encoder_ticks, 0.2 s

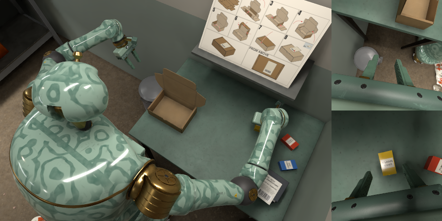R joints 54 41 -28 74 78 -92 23, 647 -399 695, 32 8 -94, 23 -97 -1, 72. L joints 68 51 -49 91 119 -103 -26, 565 269 775, 2 -41 -91, -100 -3 0, 40. Torso joints 176. Base. Camera 103 -343 1669, 33 32 -89, 58 -81 -8
2666,2520,1730,2888,2938,998,2312,72,2820,2633,1486,3085,3406,876,1755,40,176,0,0,2048

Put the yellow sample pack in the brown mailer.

2673,2487,1723,2821,2900,1048,2262,72,2820,2634,1487,3086,3406,877,1756,40,176,0,0,2048
